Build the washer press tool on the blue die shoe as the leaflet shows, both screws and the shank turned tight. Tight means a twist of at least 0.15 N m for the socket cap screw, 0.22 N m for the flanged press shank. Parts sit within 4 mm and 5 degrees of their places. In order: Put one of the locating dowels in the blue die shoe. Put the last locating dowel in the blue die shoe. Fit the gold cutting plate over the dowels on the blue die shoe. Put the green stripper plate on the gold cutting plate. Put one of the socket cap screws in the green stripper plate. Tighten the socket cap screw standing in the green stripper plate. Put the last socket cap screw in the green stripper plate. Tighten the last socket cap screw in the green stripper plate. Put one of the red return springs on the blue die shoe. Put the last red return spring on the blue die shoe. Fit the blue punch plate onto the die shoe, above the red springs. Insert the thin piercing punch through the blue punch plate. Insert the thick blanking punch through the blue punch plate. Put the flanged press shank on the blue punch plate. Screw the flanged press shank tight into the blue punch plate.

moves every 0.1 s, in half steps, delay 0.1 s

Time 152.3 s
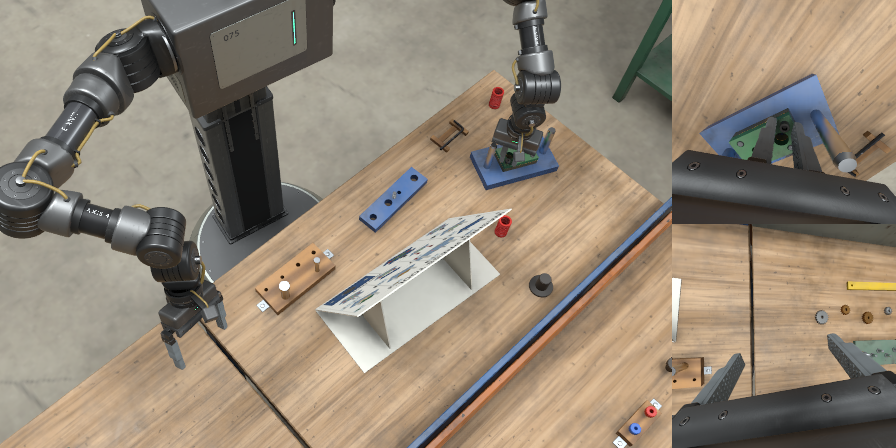C561 R442859378513591460443474422110e377775410 L618910523500600500404500527021e608802570

L499500498500384500500
L500500500500384500500
L501500502500386500500
L501500502500384500500
L501500502500384500500
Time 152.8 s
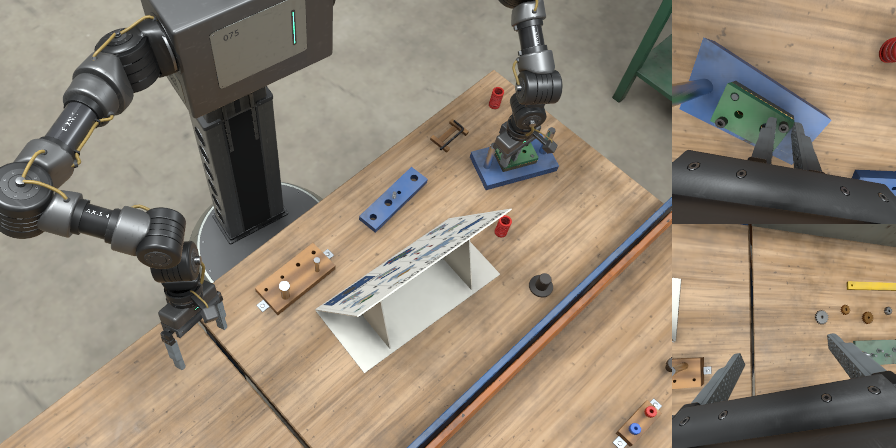C561 R442859378513591460443474422110e377775410 L618910523500600500428500431021e608805572

L500500500500384500500e499506503
L497500499500386500500
L497498499500386500500
L500500500500386500500
L502500499500384500500
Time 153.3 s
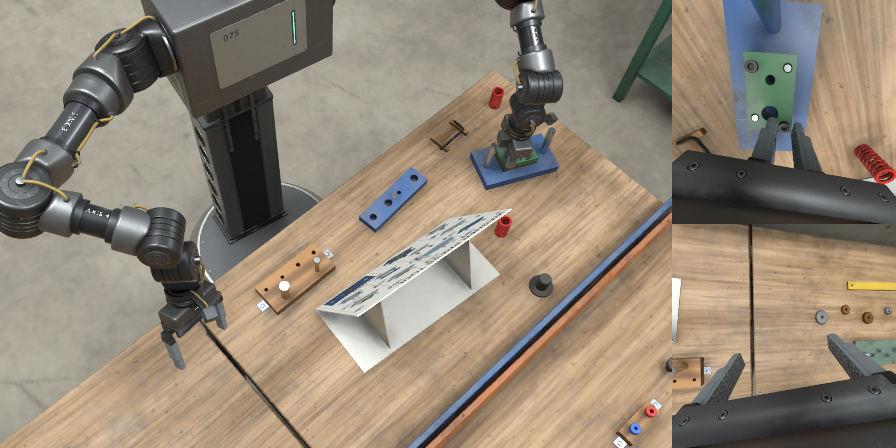C561 R442859377513591460443474422110e377775410 L617910523500600500524500403021e607808573

L500500500500384500500
L498500501500386500500e499504503
L500500500500386500500
L500500500500392500479
L500500500500430500500
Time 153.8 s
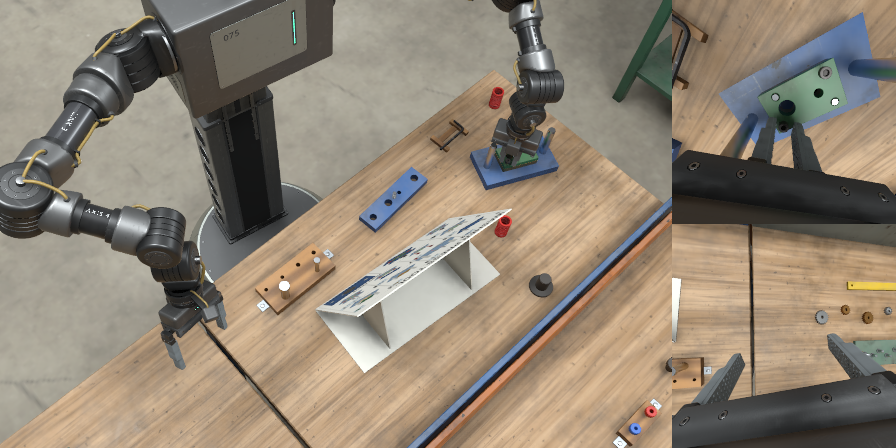C561 R442859378513591460443474422110e377775410 L618910523500600500596500472021e607810574

L500498500500484500500
L500500500500544500500
L501500502500590500500
L501500502500612500500
L501500502500614500500e503486494
